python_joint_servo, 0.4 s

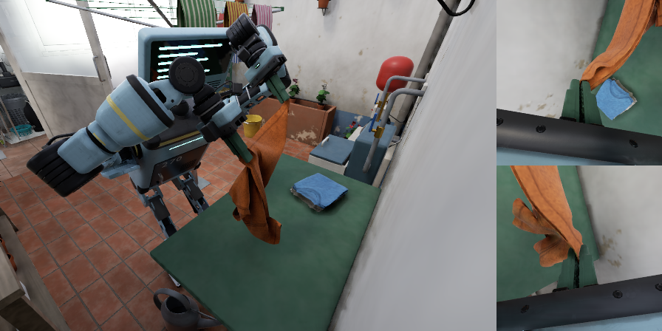R joints 148 29 -70 89 -90 90 -34, 585 -94 1142, 52 30 -80, 83 4 56, 3. L joints 163 21 -74 88 -99 107 -21, 538 103 1233, 71 8 -70, -70 -7 -71, 3. Torso joints 282. Base. Camera 890 -416 1409, -57 62 -55, 72 69 3
right.servo_j([2.576, 0.511, -1.216, 1.559, -1.575, 1.576, -0.588])
right.gripper.move(0.003)
left.servo_j([2.847, 0.372, -1.286, 1.535, -1.727, 1.875, -0.372])
left.gripper.move(0.003)
torso.move(0.282)
base.move(0.000, 0.000, 0.000)

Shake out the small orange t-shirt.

right.servo_j([2.404, 0.495, -1.189, 1.510, -1.456, 1.447, -0.606])
right.gripper.move(0.002)
left.servo_j([2.848, 0.372, -1.286, 1.533, -1.727, 1.876, -0.374])
left.gripper.move(0.006)
